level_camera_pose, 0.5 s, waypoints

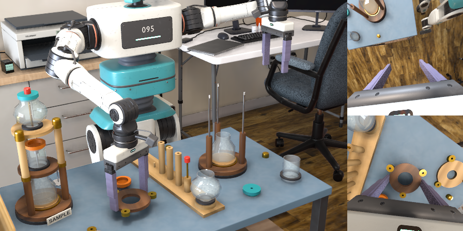R -140 735 1175, 0 100 0, -62 0 -78, 109. L 355 521 1697, 0 100 0, -44 0 90, 100. Base. Camera 779, -1 39 92, 100 2 0
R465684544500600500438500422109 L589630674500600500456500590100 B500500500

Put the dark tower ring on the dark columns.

R476647553500600500430500429101
